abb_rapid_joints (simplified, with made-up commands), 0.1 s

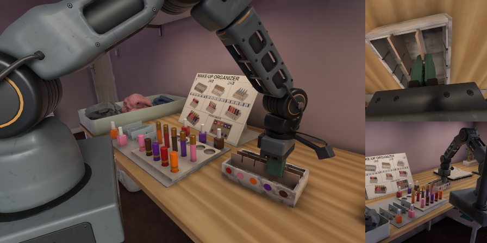R joints 5 53 87 -1 40 63, 574 -42 58, 0 -1 -100, -92 -39 0, 2. Torso joints 517. Base. Camera 196 -352 358, 34 88 -33, 93 -38 -5
MoveAbsJ [4.5,53.0,86.8,-0.5,40.1,62.9], v10, fine, tool0;
g_MoveTo 2.1;
Set_torso [516.6];
Set_base [0.0,0.0,0.0];

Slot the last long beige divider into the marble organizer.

MoveAbsJ [4.5,54.2,86.5,-0.5,39.1,62.9], v80, fine, tool0;
g_MoveTo 0.1;
